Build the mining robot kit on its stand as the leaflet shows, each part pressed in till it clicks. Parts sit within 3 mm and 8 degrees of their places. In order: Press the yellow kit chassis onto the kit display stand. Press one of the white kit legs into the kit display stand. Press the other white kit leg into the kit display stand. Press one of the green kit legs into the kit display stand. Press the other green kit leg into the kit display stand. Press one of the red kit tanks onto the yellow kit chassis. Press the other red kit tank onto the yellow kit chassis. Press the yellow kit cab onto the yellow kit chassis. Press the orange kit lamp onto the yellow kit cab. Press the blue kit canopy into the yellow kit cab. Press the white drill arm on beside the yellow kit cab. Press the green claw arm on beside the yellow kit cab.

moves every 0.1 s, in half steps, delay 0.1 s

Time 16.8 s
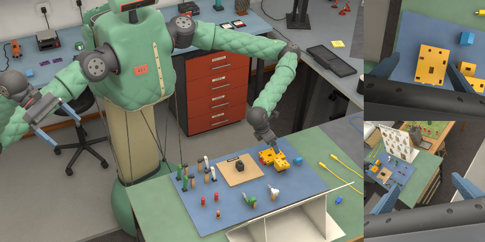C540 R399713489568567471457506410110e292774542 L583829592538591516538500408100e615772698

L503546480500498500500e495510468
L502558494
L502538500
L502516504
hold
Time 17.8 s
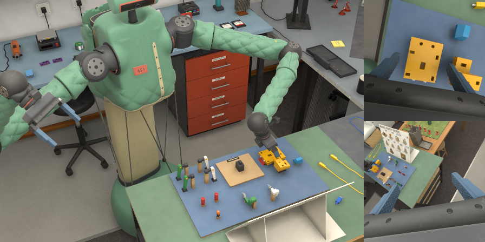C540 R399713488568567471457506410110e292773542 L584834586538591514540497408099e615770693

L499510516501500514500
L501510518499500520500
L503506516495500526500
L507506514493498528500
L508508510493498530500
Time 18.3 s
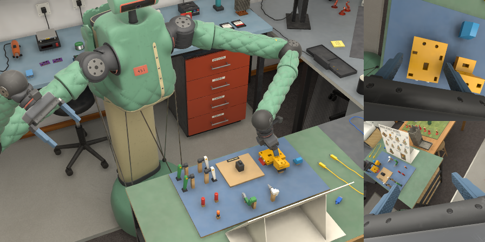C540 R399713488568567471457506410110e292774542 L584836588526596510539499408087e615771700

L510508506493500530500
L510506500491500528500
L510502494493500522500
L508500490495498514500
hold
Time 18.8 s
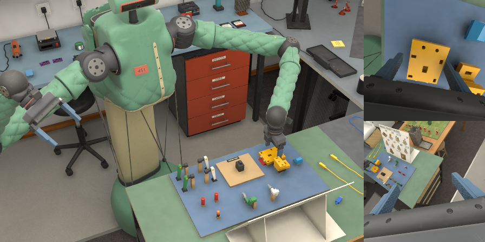C540 R399713489568567471457506410110e292774542 L586838588503600503539502408087e615773709

L502496500498500502500
hold
hold
L500514502
L498528502e498510488
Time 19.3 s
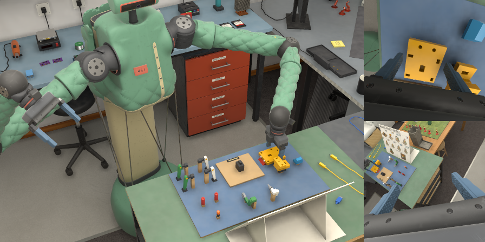C540 R399713488568567471457506410110e292774542 L586838587500600501539501408087e615773709

L498534502e498510490
L500528502
L498518504
hold
hold
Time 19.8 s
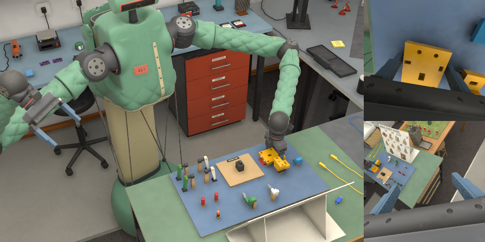C540 R399713488568567471457506410110e292774542 L586845587500600502539502408087e615775709

L500498502498500500460
L502498502498500500460
L502498502500500500460
L500498502500500500460
L500498502500500500490
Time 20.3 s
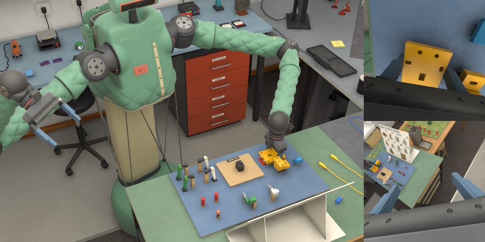C540 R399713488568567471457506410110e292774542 L586845587500600501539501408075e615775709

L500498504500500500490
L500498504500500500490
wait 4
L498484508
L494468512
L493454514
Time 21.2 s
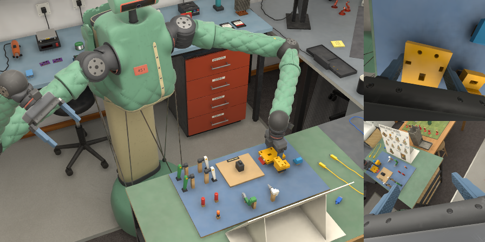C540 R399713488568567471457506410110e292774542 L586843588500600501539501408075e615775709

L490450510500506500500
L484452501500518500500
L476458489500528500500
L471464483500534500500
L469470481500538500500
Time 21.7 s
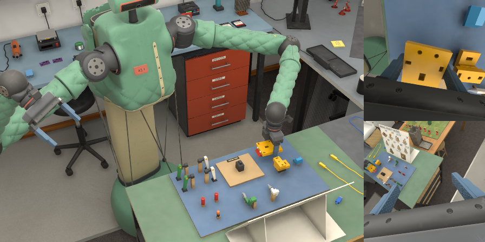C540 R399713488568567471457506410110e292774542 L581832587500600501525501403075e616771709

L467478483500540500500
L467480483500540500500e501492462
L469482483500538500500
L469484481498538500500
L469488483500538502500
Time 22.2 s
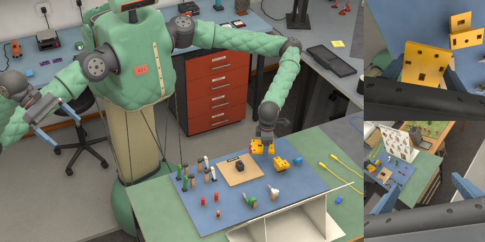C540 R399713488568567471457506410110e292774542 L573827582501600501490501400075e616769701

L469488483500538502500
L467488483500538500500
L467490483498540500500
L467492483498538500500
L467494483500538500500
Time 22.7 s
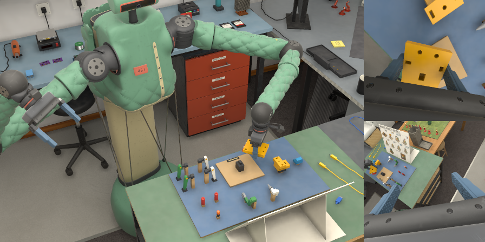C540 R399713488568567471457506410110e292774542 L565825577500600501456501410075e615769693

L469494483500538500500
L469494481500538500500e494496458
L469496483500538500500
L467498483500540500500
L467502483500538500500
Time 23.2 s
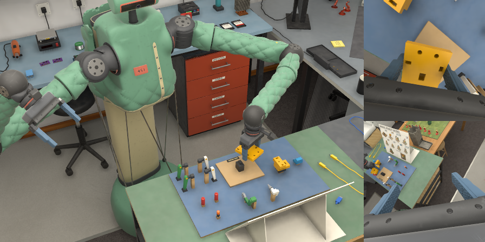C540 R399713488568567471457506410110e292774542 L556824571501600501428501431075e614768684

L469504483498536500500
L469508483498536502500
L474512487500534502500
L480516491500526500500
L488518494500516500500
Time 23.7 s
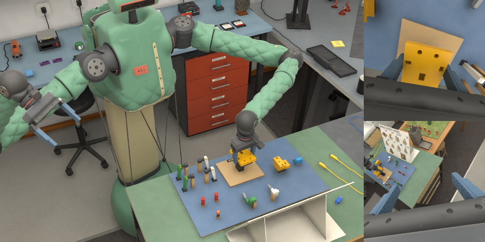C540 R399713488568567471457506410110e292774542 L549827566500600501409501458075e612770676

L496512500
hold
L500496504
hold
hold
hold
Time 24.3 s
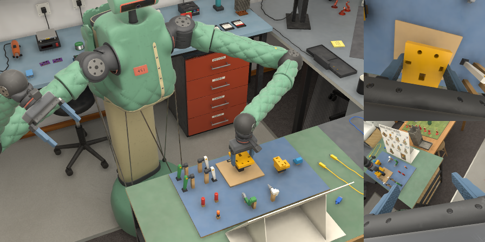C540 R399713488568567471457506410110e292774542 L548829566500600501408501462075e611771675

L500500502
L498504502
L498510502498500498500
L500512502
L500512502500500500500
L500514502
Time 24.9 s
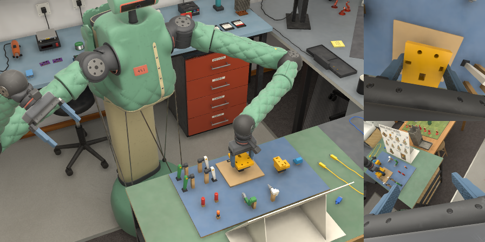C540 R399713488568567471457506410110e292774542 L547832566501600500408501462075e611772675

hold
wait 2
L500506502
L500512502
L502516502
L502522502
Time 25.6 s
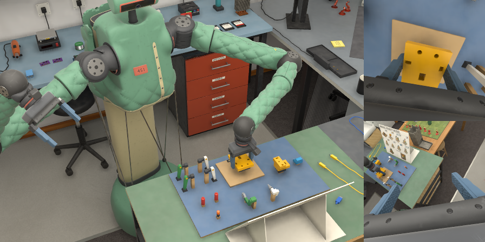C540 R399713489568567471457506410110e292774542 L547833566501600501408501462075e611773674

L502524502
hold
L500514500
L500504500
L500500500
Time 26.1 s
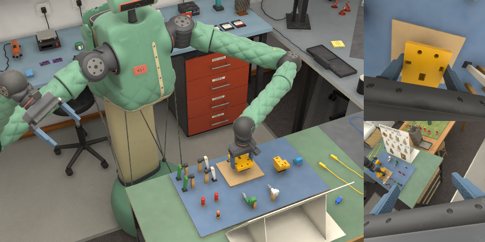C540 R399713489568567471457506410110e292773542 L547834566501600500408501462075e611773674

L500496500
hold
L500496502
hold
hold
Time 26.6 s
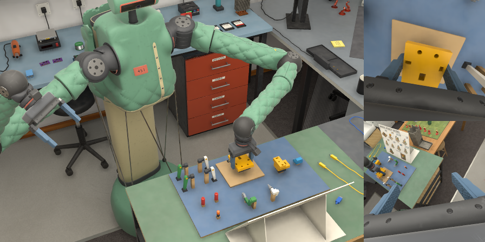C540 R399713488568567471457506410110e292774542 L547834565501600500408501462075e611773674

hold
L500496504500500500519
hold
hold
hold
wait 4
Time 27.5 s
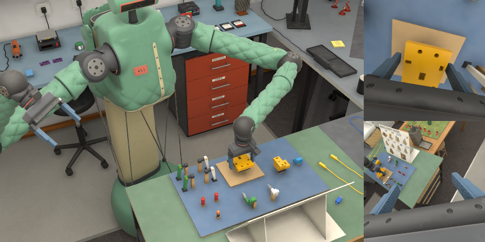C540 R399713489568567471457506410110e292774542 L547833566501600500408501462094e611773675

L500496502e498498490
L500482502e500488490
L500464502498502500500
L492456502496508502500
L482460503496516502495
L474468503494526502500
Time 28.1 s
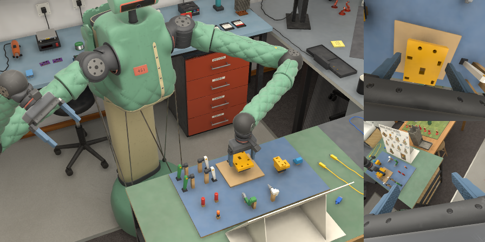C540 R399713488568567471457506410110e292774542 L547828566501600499407500464094e611770675

L468476503490534504486
L466482503490536504500
L464484503490536504489
L462484503490536504500
L462486503490536504489
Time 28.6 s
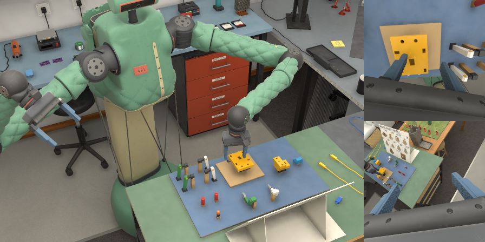C540 R399713488568567471457506410110e292774542 L538822566497600492400496492068e612769674

L462488503490536504500
L462488503490536506489
L464488503490536506500
L464490503490536504489e498502490
L462492505488536504500e498502492
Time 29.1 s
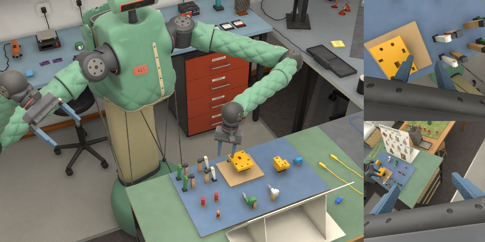C540 R399713488568567471457506410110e292774542 L529819566489598486403492525046e611770674

L462492505488536504495
L462492505490536504500
L462492505490538504500
L462494505490538506500
L462496505490536506500
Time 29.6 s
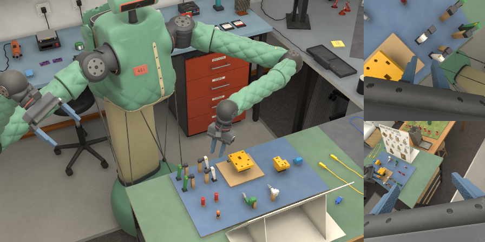C540 R399713488568567471457506410110e292774542 L519818566480596482417493556030e611770673

L462496505490536504500
L464496505490534504500
L462500505490536504500
L464504505490536504500
L464508505490534504500
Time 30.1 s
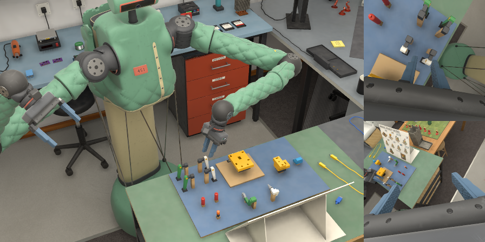C540 R399713488568567471457506410110e292774542 L509818567470594482440496580030e610773670

L468512505492530504500
L476516507494522504500e491514486
L486518505496514502500
L494512504
hold
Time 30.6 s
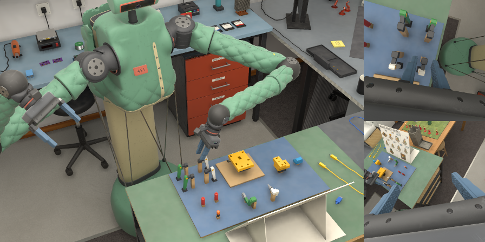C540 R399713488568567471457506410110e292773542 L502822567463592484461500592030e608777668

hold
hold
L502512504
L502526504
L500530504
L500524504
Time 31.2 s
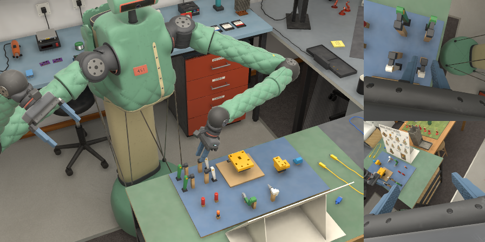C540 R399713488568567471457506410110e292773542 L502825568463592485461500592030e608779669

L500514502
L500504502
hold
L500498504500500500470
hold
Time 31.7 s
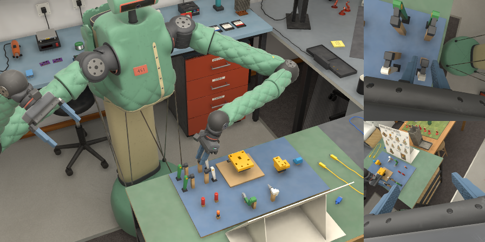C540 R399713488568567471457506410110e292774542 L501829568463592484461500592030e607781669

hold
hold
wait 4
L500484502
L502470502
L512452506
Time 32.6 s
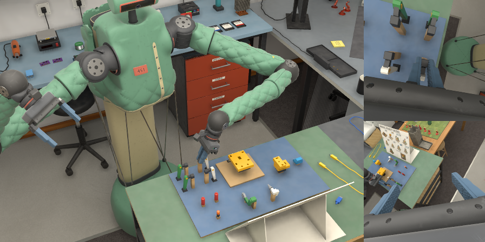C540 R399713488568567471457506410110e292773542 L501828568463592485461500592014e607781669

L526440509
L547430514
L565430520e522456541
L581434521
L589442523
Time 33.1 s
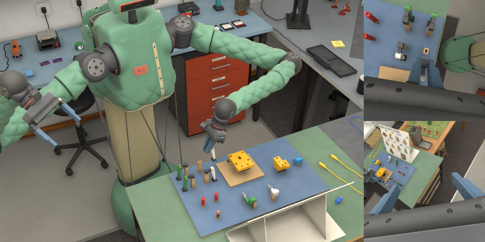C540 R399713488568567471457506410110e292773542 L510814570463592484461500592014e611772676

L595454525
L597468526
L601488526
L599510526e508494566
L581542521e504506552
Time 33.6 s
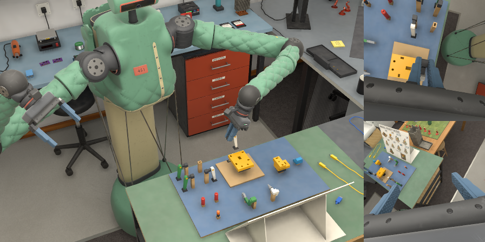C540 R399713488568567471457506410110e292774542 L535804576463592484461500592014e616765695

L565564516
L536570511
L518560507
L506540504
L502520504
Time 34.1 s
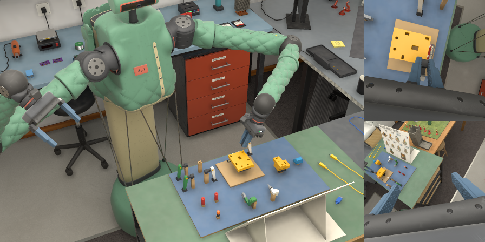C540 R399713488568567471457506410110e292774542 L549820579463592485462500592014e616770706

L500506502
hold
hold
hold
L500500502
L500504502
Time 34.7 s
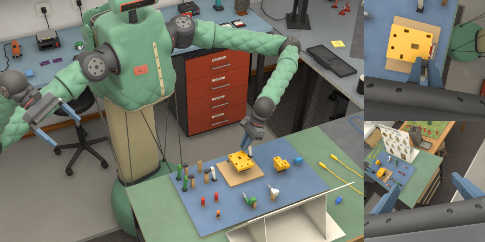C540 R399713488568567471457506410110e292774542 L550822579463592485461500592014e616770706

L500510502
L500516504
L500518504
L500516502
hold
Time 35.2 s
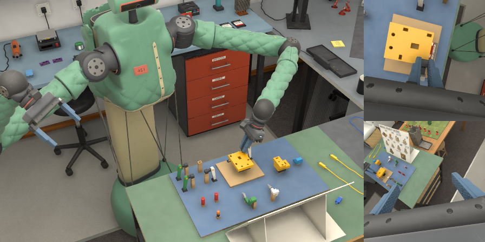C540 R399713488568567471457506410110e292774542 L549825579463592484461500592014e615772706

hold
L500500504
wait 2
L500506504
L500512502
L500516502
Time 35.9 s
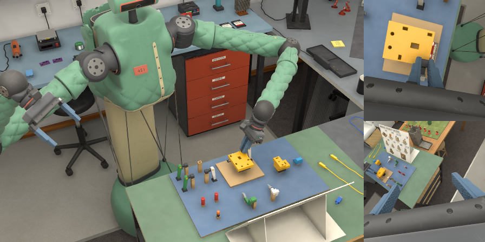C540 R399713489568567471457506410110e292774542 L549826579463591484461500592014e615772706

L500520502
L502522502
hold
L502514504
L502504504
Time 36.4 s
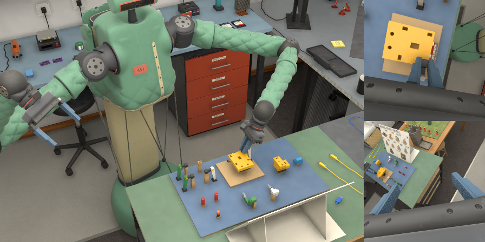C540 R399713489568567471457506410110e292774542 L549826579462591484462500592014e615773706

L502500504
L500496502
hold
hold
hold
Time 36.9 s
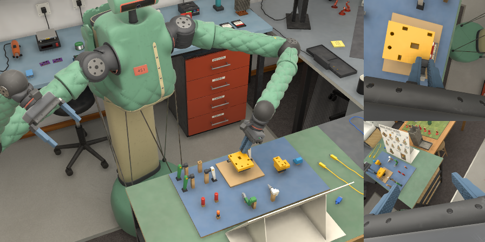C540 R399713488568567471457506410110e292773542 L549826579463591484462500592014e615773706

L502496504500500498516
hold
hold
hold
L500494502
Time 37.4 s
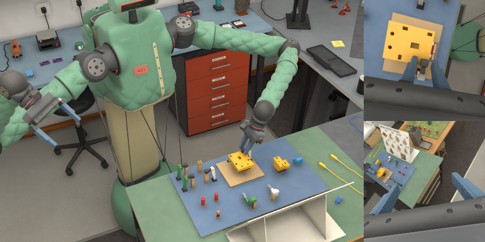C540 R399713488568567471457506410110e292774542 L550826579463592484462500592030e615773706

L500482502
L496468500e504484488
L482458491
L463458479500500502500
L443470464
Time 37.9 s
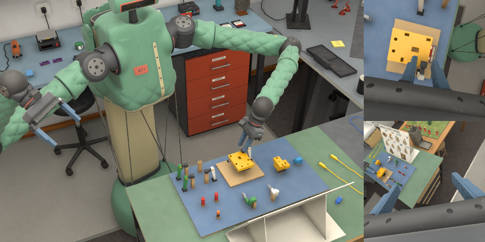C540 R399713489568567471457506410110e292774542 L547820577463592484462500592030e616770704

L424484453
L416496447498500502500
L414500447
L416506447e476516403
L416508449
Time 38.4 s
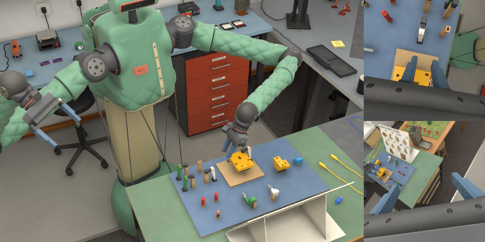C540 R399713488568567471457506410110e292774542 L527817564462591484462500592030e613773684

L420510451498500502500
L426514455
L449514468
L465512479
L484506493
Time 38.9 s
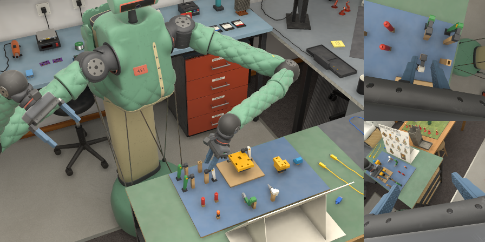C540 R399713488568567472457506410110e292773542 L510821552461591484462500592030e606777664

hold
L500498504
hold
L500500502
L500512502
L500524504
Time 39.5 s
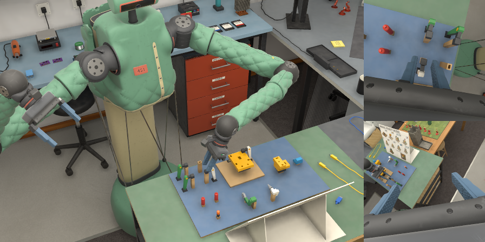C540 R399713489568567471457506410110e292774542 L508822551461591484462500592030e605778661

L500530504
L500526504
L500516504
hold
L500498502
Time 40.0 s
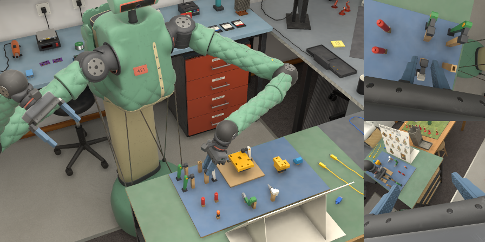C540 R399713488568567471457506410110e292773542 L508829552461591484462500592030e605782662

L500496502500500500470
hold
hold
hold
hold
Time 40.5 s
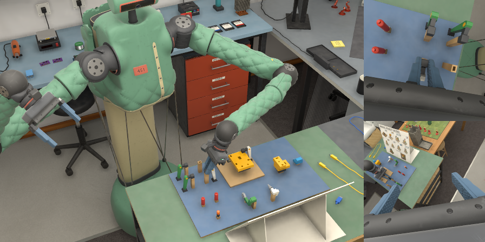C540 R399713488568567471457506410110e292774542 L508829552461591484462500592014e605781662

hold
L500486502
L502470504
L510452506e506476496
L524440509e512466506
L545430518
L563430526
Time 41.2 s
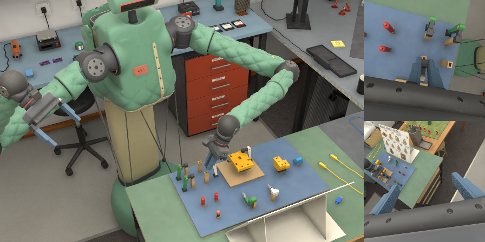C540 R399713488568567471457506410110e292773542 L510821552461591483461500592014e606776663

L579434529
L585442529
L593454533
L595466533
L595490535
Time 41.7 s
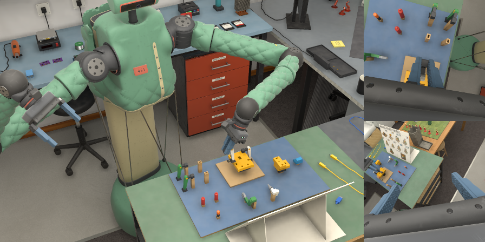C540 R399713489568567471457506410110e292774542 L531805559461591483462501592014e613768679

L595510533e512494562
L579542529
L561564522
L537572515
L516560507
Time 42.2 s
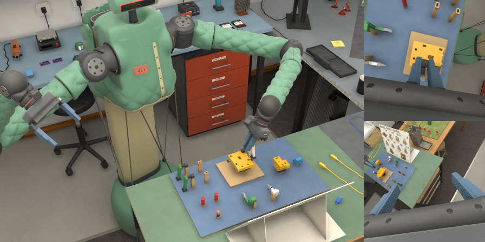C540 R399713489568567471457506410110e292774542 L552812566461591484462500592014e615768695

L506540504
L502520504
L500506504
hold
hold
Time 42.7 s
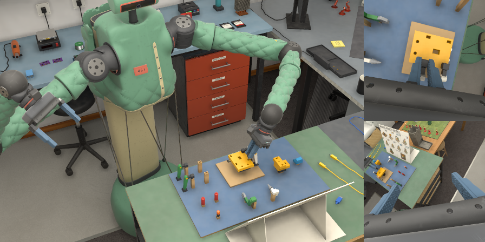C540 R399713488568567471457506410110e292774542 L554822567461591484462500592014e615772697

hold
L500500502
L500504502
L500510502
L500514502
L500516502
